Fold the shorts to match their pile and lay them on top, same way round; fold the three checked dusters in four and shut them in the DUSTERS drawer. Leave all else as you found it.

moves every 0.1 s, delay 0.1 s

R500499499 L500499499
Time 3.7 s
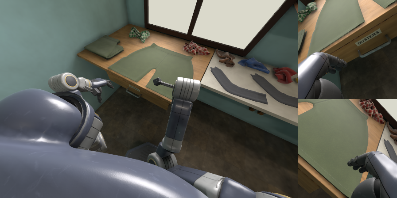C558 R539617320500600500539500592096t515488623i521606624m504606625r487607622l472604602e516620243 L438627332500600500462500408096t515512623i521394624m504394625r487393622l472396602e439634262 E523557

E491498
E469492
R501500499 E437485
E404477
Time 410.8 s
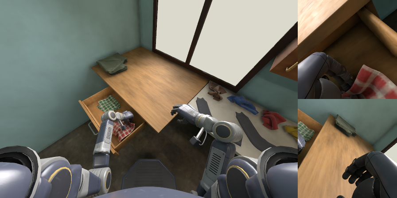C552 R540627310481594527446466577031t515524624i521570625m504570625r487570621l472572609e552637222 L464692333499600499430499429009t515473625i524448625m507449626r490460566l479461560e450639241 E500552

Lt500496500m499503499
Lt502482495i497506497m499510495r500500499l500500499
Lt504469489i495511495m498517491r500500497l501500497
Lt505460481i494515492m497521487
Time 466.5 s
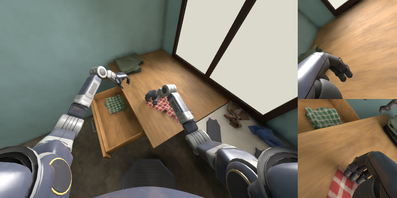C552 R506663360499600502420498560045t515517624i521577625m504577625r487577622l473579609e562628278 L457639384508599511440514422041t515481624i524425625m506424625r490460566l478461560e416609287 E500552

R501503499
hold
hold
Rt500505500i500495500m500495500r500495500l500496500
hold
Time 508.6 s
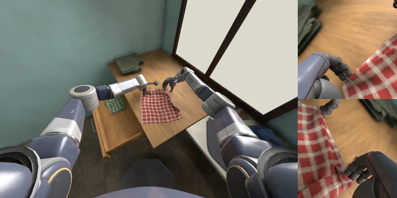C552 R542661393504600497425505566047t515516624i521578626m504578625r487578622l472580609e576593305 L492660384500600495504495400047t515484624i523422625m506422625r490460566l479460559e437586308 E500552

R508492498503502503500 L497492502506500500500
R510490498504503504500e516501493 L497490503508500500500
R511489498504503504500 L496489504508500501500
R511489497504503504500 L497489503508500501500
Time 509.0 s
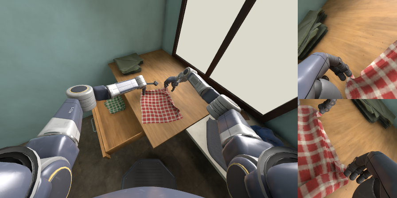C552 R545658393499600501427499569047t515516624i521578626m504578625r487578622l472580609e582594302 L491658386500600503504503400047t515484624i523422625m506422625r490460566l479460559e434585308 E500552

R509487495503504504500 L498488500507500500500
R507485493503506503500 L498485496505500500500
R505483490503509502500 L499482490
R503480486502510501500 L500481486
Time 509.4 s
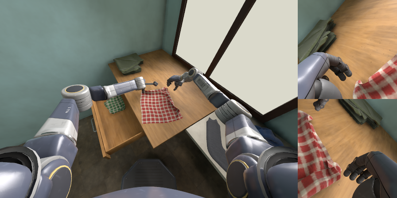C552 R549652392494600507432491573047t515516624i521578626m504578625r487578622l472580609e591597296 L490652386499599513504513401047t515484624i523422625m506422625r490460566l479460559e430584307 E500552

R502479485501510501500 L501480485e492490500
R502480485501511501500 L501480486e493487501
R502480486501511501500e517494489 L501480486
R501481486501510501500e515493490 L501481486
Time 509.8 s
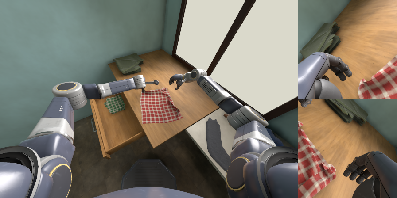C552 R551644387494599510445488583047t515516624i521578626m504578625r487578622l472580609e601597289 L491644381499599514504514401047t515484624i523422625m506422625r490460566l479460559e426580307 E500552

R501484489501508501500 L501484488
R501488492500506501500 L500489491
R500493495 L500494495
R499498498500501500500
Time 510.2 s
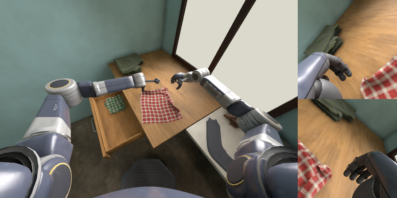C552 R552637382494599513456486589047t515516624i521578626m504578625r487578622l472580609e606594285 L491637376499599514504514401047t515484624i523422625m506422625r490460566l479460559e423576307 E500552

hold
hold
hold
hold
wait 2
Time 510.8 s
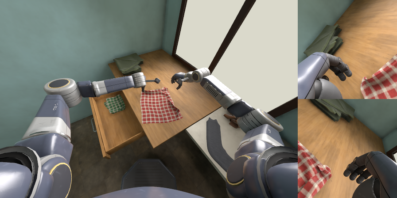C552 R552636382494599513457486589047t515516624i521578626m504578625r487578622l472580609e606594285 L491636376499599514504514401047t515484624i523422625m506422625r490460566l479460559e423576307 E500552

R499500500
hold
hold
hold
R498501495503502500500 L500503497
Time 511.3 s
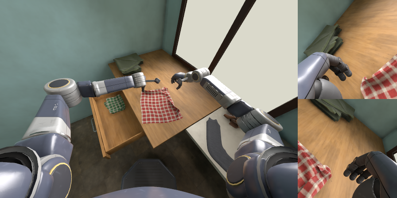C552 R551637382494599513457486589047t515516624i521578626m504578625r487578622l472580609e606594285 L491636376499599513504514401047t515484624i523422625m506422625r490460566l479460559e423576307 E500552

R495504491506504501500 L501507495499499499500
R492507486509506502500 L502511492498499499500
R490510483511507503500 L503514490497500500500
R488510482512508504500 L503516489497500500500
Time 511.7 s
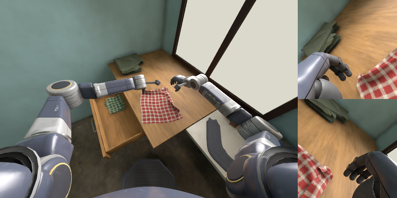C552 R549639378493597523464476590047t515516624i521578626m504578625r487578622l472580609e607600280 L492640373500599511505511401047t515484624i523422625m506422625r490460566l479460559e423578306 E500552

R488510482512508504500e485539469 L503517489497499500500
R488510482512508503500e478541466 L503517489497499500500
R488511482512508503500e468543462 L503516489496500500500
R489511482513508503500e459543459 L503516489496500500500
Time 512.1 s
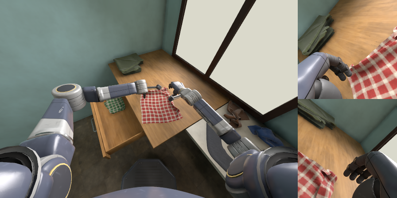C552 R544644371491590542478457588047t515516624i521578626m504578625r487578622l472580609e601618265 L494648369500600506506506400047t515484624i523422625m506422625r490460566l479460559e425582306 E500552

R489510483512508502500e453537458 L503515490497500500500
R491508486509507502500e455527465 L502512492498500500500
R493506490507505501500e464516475 L501508494
Re481508488 L501505496499500500500
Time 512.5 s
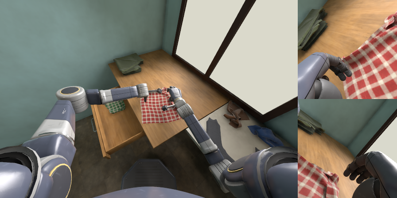C552 R540647366493582557490443581047t515516624i521578626m504578625r487578622l472580609e582634247 L495654365500600502506502400047t515484624i523422625m506422625r490460566l479460559e426585306 E500552

R499501498501501500500
hold
hold
R500502499 L499501499
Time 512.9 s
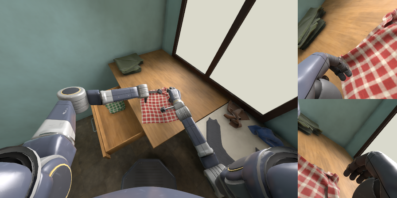C552 R539648365493581559491441580047t515516624i521578626m504578625r487578622l472580609e576636243 L496655364500600501506501400047t515484624i523422625m506422625r490460566l479460559e427586306 E500552

R500506500 L499504499
R501510502 L500507499
R501512503 L500509499e503502500
R501513503 L500509500
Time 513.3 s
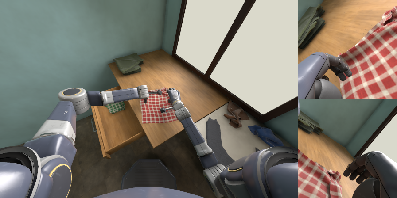C552 R540651366493581558491441580047t515516624i521578626m504578625r487578622l472580609e575636243 L496658364500600501506501400047t515484624i523422625m506422625r490460566l479460559e427587306 E500552

R500513502 L500508500
R500509502 L500507499
R499505501 L500506498
R500504501 L500505499
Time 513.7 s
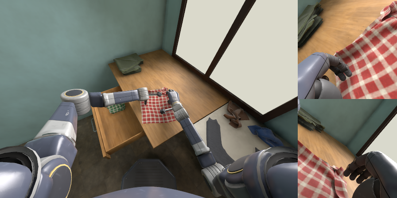C552 R540657368493581558491441580047t515516624i521578626m504578625r487578622l472580609e574637243 L496662365500600501506501400047t515484624i523422625m506422625r490460566l479460559e428589305 E500552

R500504501 L500504499
R500503501 L500503499
R500502500 L499503499
hold
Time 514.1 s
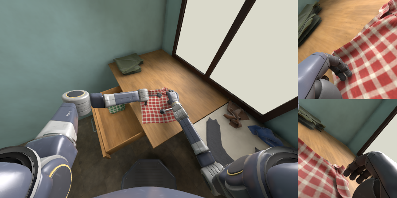C552 R540658369494581558491441580047t515516624i521578626m504578625r487578622l472580609e573637244 L496663365500600501506501400048t515485624i523422625m506422625r490460566l479460559e428590305 E500552

hold
hold
R500500503
R501499506
R502499510 Lt499499500
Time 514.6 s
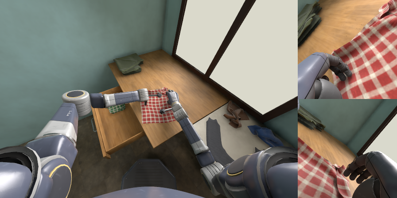C552 R540659369493581558491441580047t515516624i521578626m504578625r487578622l472580609e573637245 L496663365500600501506501400047t515485624i523422625m506422625r490460566l479460559e428590305 E500552

R502499512
R501499513
R501499514
R501499514 Lm501501500
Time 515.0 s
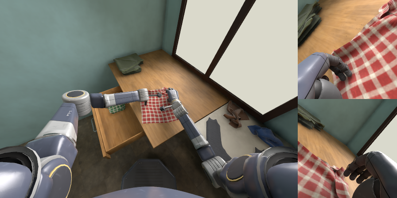C552 R540659375493581558491441580047t515516624i521578626m504578625r487578622l472580609e576635251 L496663365500600501506501400047t515485624i523422625m506422625r490460566l479460559e428590305 E500552

R502499513
R502498513
R502498514
R502498514e507493517
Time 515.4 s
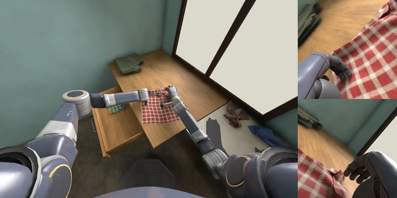C552 R541658381493581558491441580047t515516624i521578626m504578625r487578622l472580609e578633258 L496663365500600501506501400047t515484624i523422625m507423625r490460566l479460559e428590305 E500552

R501498513
R501498513 Lm499500500
R502498513 Lt500498500
R504497513
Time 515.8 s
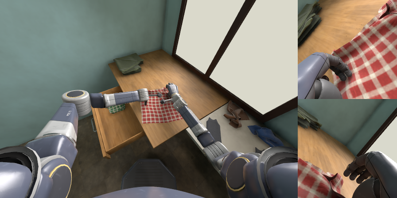C552 R542658388493581558491441580047t515516624i521578626m504578625r487578622l472580609e579630265 L496663365500600501506501400047t515484624i523422625m507423625r490460566l479460559e428590305 E500552

R505495512
R506494511 Lm500499500
R506495511
R506495512 Lt500498501
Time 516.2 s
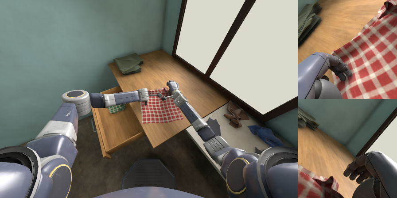C552 R544656393493581558491441580047t515516624i521578626m504578625r487578622l472580609e581627271 L496663365500600501506501400047t515484624i523422625m506423625r490460566l479460559e428590305 E500552

R506495512
R507495511
R508495510
R509496509
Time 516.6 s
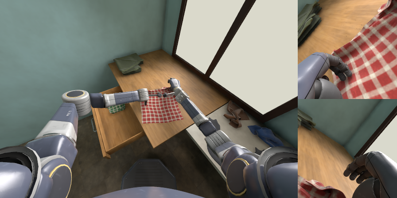C552 R547655399493581558491441580047t515516624i521578626m504578625r487578622l472580609e583624276 L496663365500600501506501400047t515484625i523422625m506422625r490460566l479460559e428590305 E500552

R511497508
R512497507 Lt500499499
R511497507
R511497508
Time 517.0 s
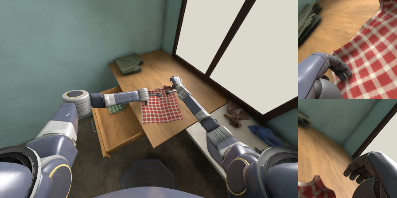C552 R551653403493581558491441580047t515516624i521578626m504578625r487578622l472580609e585620279 L496663365500600501506501400047t515484625i523422625m506422625r490460566l479460559e428590305 E500552

R511497507
R509497505
R507497504
hold
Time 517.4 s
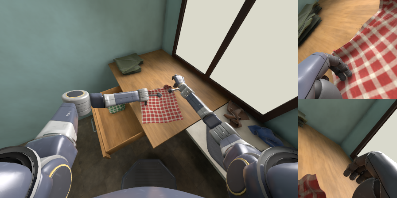C552 R556652407493581558491441580047t515516624i521578626m504578625r487578622l472580609e587617282 L496663364500600501506501400047t515484624i523422625m506422625r490460566l479460559e428590305 E500552

Lm500501500
hold
hold
hold
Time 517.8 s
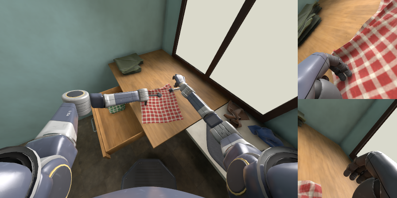C552 R557652407493581558491441580047t515516624i521578626m504578625r487578622l472580609e588616283 L496663364500600501506501400047t515484624i523422625m506422625r490460566l479460559e428590305 E500552

hold
R501496498 Lt500498500
R503492496
R506488495
R507485494 Lm501500500
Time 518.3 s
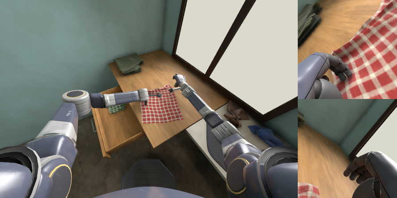C552 R557651407493581559491441580047t515516624i521578626m504578625r487578622l472580609e589615282 L496663364500600501506501400047t515484624i523422625m506423625r490460566l479460559e428590305 E500552

R507484493
R507484493 Lm501499501
R506487494
R504491496
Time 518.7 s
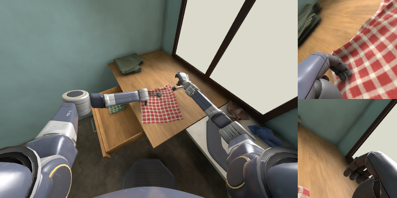C552 R561644404493581559491441580047t515516624i521578626m504578625r487578622l472580609e596612280 L496663364500600501506501400047t515484624i523422625m507422625r490460566l479460559e428590305 E500552

R502495498 Lm499499500
hold
hold
hold
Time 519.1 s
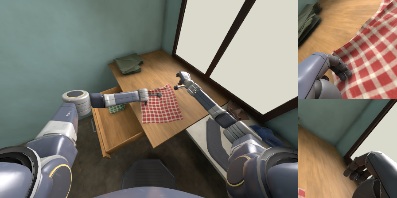C552 R562642403493581558491441580047t515516624i521578626m504578625r487578622l472580609e599610280 L496663365500600501506501400046t515484624i523422625m506422625r490460566l479460559e428590305 E500552

R497501494497500500500e507491503
R494503488494499499500
R493504482490499499500
R491506477487499498500
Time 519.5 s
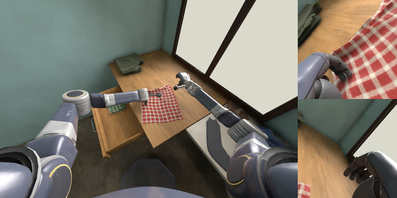C552 R561643400493584553490446584047t515516624i521578626m504578625r487578622l472580609e602607280 L496663365500600501506501400046t515484624i523422625m506422625r490460566l479460559e428590305 E500552

R491508475486499498500 Lt501499501
R489508474486499498500
R490507474486499498500
R490508475486499498500 Lt501500500
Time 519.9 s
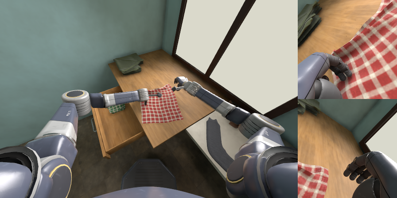C552 R557647388496594534487465593047t515516624i521578626m504578625r487578622l472580609e608597282 L496663365500600501506501400046t515484625i523422625m506422625r490460566l479460559e428590305 E500552

R489508475486499498500
R489507476486499499500e501483509
R492505481489500499500 L499502499
R494504486492500499500
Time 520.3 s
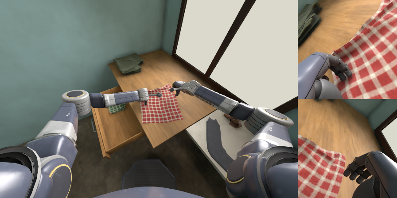C552 R553651376498599514486486598047t515516624i521578626m504578625r487578622l472580609e610590285 L496663365500600501506501400047t515484625i523422625m506422625r490460566l479460559e428590305 E500552

R496502492
hold
hold
hold
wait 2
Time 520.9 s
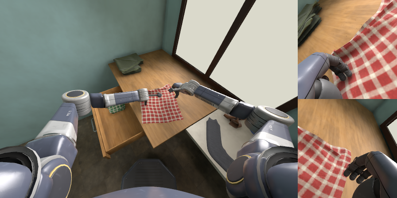C552 R552652374498600509486491599047t515516624i521578626m504578625r487578622l472580609e609589286 L496663365500600501506501400047t515484625i523422625m506422625r490460566l479460559e428590305 E500552

R500499500
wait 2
Lt501500499
hold
R499500499499500500500
R499503498
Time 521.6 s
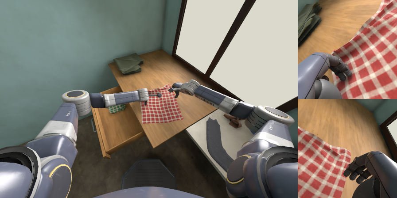C552 R552652374498600509486491599047t515516624i521578626m504578625r487578622l472580609e609589285 L496663365500600501506501400047t515484624i523422625m506422625r490460566l479460559e428590305 E500552

R498506497499500499500
R498510496498500499500
R498514495497500500500
R499515494497500500500 Lt500499501m501500500
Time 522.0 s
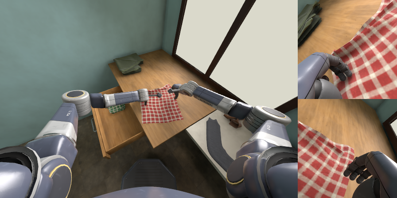C552 R551655373499600506485494599047t515516624i521578626m504578625r487578622l472580609e609590286 L496663365500600501506501400047t515484624i523422625m506422625r490460566l479460559e428590305 E500552

R498514494497500499500
R498512496e496501504
R499509498499500500500e497501503
R499507499 Lm499500500
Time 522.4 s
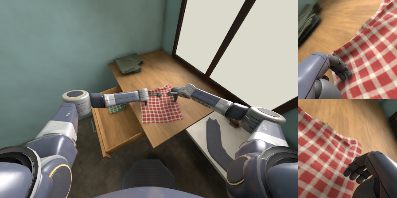C552 R551661371500600503485497599047t515516624i521578626m504578625r487578622l472580609e607592286 L496663365500600501506501400047t515484624i523422625m507422625r490460566l479460559e428590305 E500552

R499506499
R500504499
R500503499
hold
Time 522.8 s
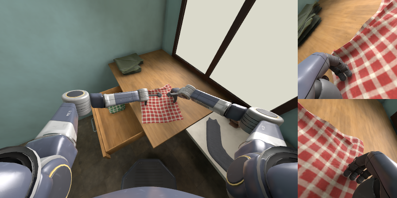C552 R551663371499600502485498599047t515515624i521578626m504578625r487578622l472580609e607593287 L496663365500600501506501400046t515484624i523422625m506422625r490460566l479460559e428590305 E500552

R500503499t500501500
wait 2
Rt500505500i500495500m500495500r500495500l500495500 Lt500495500i500504500m500505500
hold
Ri500495500r500495500l500495500 L499502499501499500500i500504500
Rt500505500i500494500m500495500r500495500l500495500 Lt500495500i500504500m500505500
